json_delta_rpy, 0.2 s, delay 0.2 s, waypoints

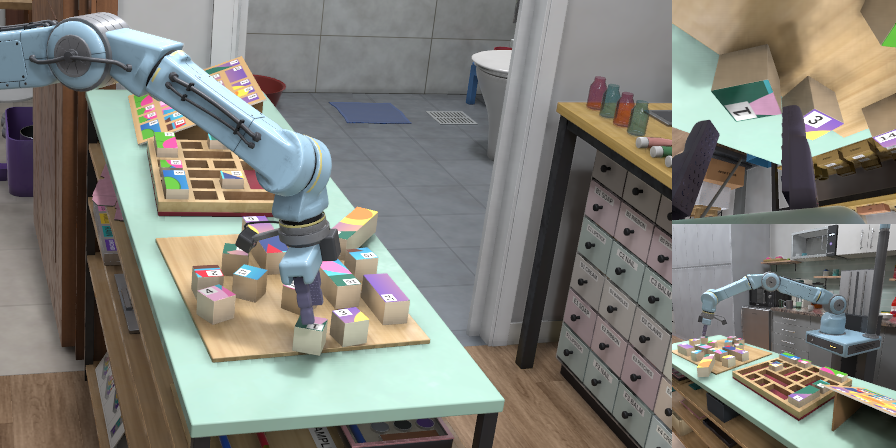R 754 -277 72, 24 -5 -97, 21 98 0, 49. Base. Camera 678 -1659 763, 6 92 -39, 99 -3 10

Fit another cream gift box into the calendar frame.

{"arm": {"position": {"x": -0.1, "y": -2.0, "z": -22.0}}, "base": {"forward": -0.2, "left": 0.4, "turn_left": 0.0}}
